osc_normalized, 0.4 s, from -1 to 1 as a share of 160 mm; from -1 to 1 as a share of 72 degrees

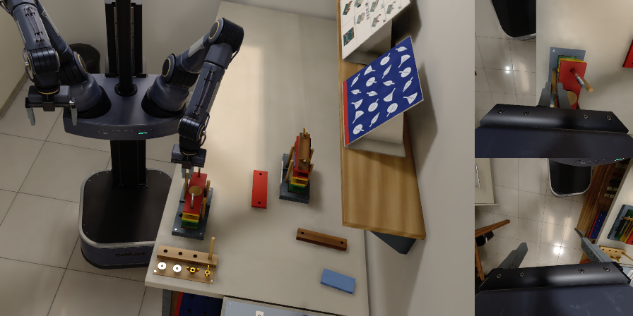R 391 -213 382, 0 0 -100, 0 100 0, 110. L 428 204 154, 0 0 -100, 26 96 0, 11. Base. Camera 1623 23 1535, -66 19 -72, 15 98 13

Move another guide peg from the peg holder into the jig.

[-0.002, -0.001, 0.001, 0.000, 0.000, 0.000, -1.00, -0.004, 0.002, -0.084, 0.000, 0.000, 0.000, 1.00, 0.000, 0.000, 0.000]
